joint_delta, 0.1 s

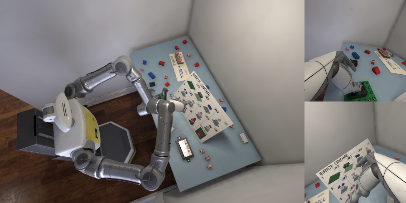R joints 93 52 -55 93 -118 81 -55, 717 -55 1065, 43 62 -66, 71 -68 -18, 72, tips 9 -10 133, 16 109 135, 7 47 80, -11 43 71. L joints 115 24 -123 98 -100 92 27, 618 146 813, 71 19 -68, 19 -98 -8, 23, tips 14 -25 134, 16 -80 135, 7 -47 80, -11 -43 71. Torso joints 525. Base. Camera 463 -411 1959, 9 40 -91, 95 -32 -5

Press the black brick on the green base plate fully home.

R501501501500501500499501t500500500i501503499m500500500r500500500 L508500498500506507481516t497517501i500500500m500500500r500500500 T499 B500500500
